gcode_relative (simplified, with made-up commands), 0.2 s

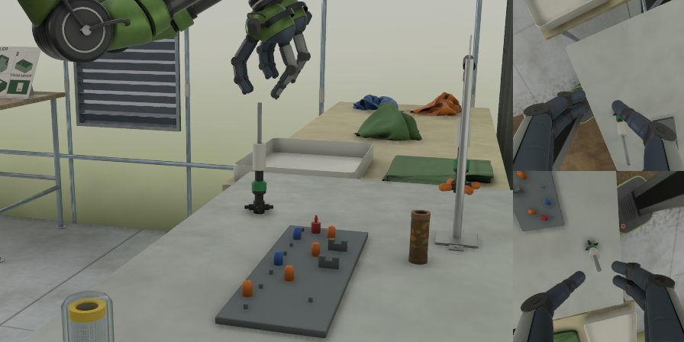R 548 31 242, -12 6 -99, -91 38 14, 38, tips 0 -28 145, 12 27 146, -12 27 147. L 603 210 254, -7 7 -99, 71 -70 -10, 38, tips 0 28 145, 12 -27 147, -12 -27 147. Base. Camera 454 -1258 380, 6 97 -22, 100 -6 1

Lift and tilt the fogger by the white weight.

T1 G91 G1 X17.6 Y-31.2 Z-7.9 A0.0 B-0.5 C-4.1 S33.7
T1 M100 (thumb) 0.0 3.6 0.2
T1 M100 (index) 0.0 -3.2 0.0
T1 M100 (middle) 0.0 -4.4 0.0
T2 G91 G1 X0.0 Y0.0 Z0.0 A0.0 B0.0 C0.0 S38.3
